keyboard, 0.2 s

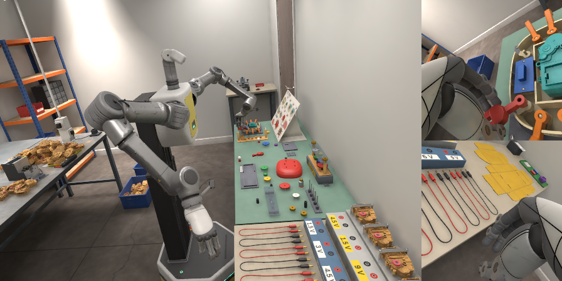R -93 637 647, 0 100 0, 36 0 -93, 22, tips 15 31 134, 26 70 136, 7 70 135, -11 43 71. L 128 749 1981, -15 99 -4, 46 4 -89, 25, tips 15 -27 134, 25 -68 135, 6 -69 135, -12 -47 60. Base. Camera 807, -6 38 92, 99 15 0

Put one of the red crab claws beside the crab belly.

L> a1 f2 l1 x15
